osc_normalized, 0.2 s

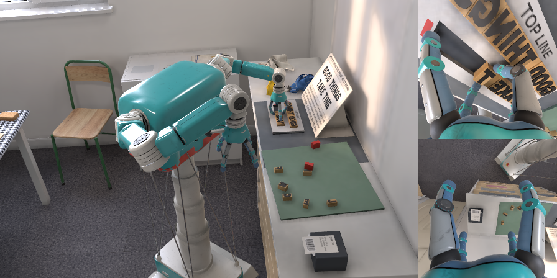R 446 -183 439, -1 0 -100, 0 100 0, 126, tips 0 -73 123, 72 0 123, 0 72 123, -72 0 123. L 91 661 31, 5 -5 -100, 78 62 0, 35, tips 0 23 123, 90 0 113, 0 -25 124, -89 0 114. Base. Camera 1110 -1042 1288, -55 60 -58, 77 63 -8

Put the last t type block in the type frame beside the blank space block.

[0.000, 0.000, 0.000, 0.000, 0.000, 0.000, -1.00, 0.000, 0.000, 0.000, 0.000, 0.000, 0.000, 0.000, 0.000, 0.000, 0.000, 0.000, 0.000, -0.003, 0.001, 0.006, 0.000, 0.000, 0.000, 0.69, 0.000, 0.014, 0.007, 0.000, 0.000, 0.000, 0.000, -0.024, 0.008, 0.016, 0.000, 0.017, 0.000, 0.000, 0.000]
